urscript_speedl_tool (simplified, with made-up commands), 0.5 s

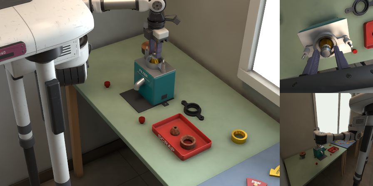R 76 1002 1578, 0 100 0, 51 0 -86, 36. Base. Camera 1212, 1 61 79, 100 -2 0

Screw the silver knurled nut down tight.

speedl(in_tool([-0.001, 0.000, 0.001, -0.01, 0.01, -2.13]), a=5)
rq_move(172)
set_base([0.000, 0.000, 0.000])
